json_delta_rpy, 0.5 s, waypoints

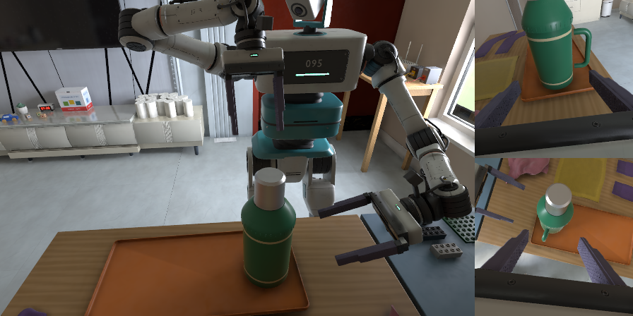R 415 -188 351, 43 6 -90, 14 -99 0, 92. L 530 -22 124, -1 -93 -37, -100 1 0, 128. Base. Camera 958 -239 608, -85 0 -53, 2 100 -3

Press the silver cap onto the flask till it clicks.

{"done": true}
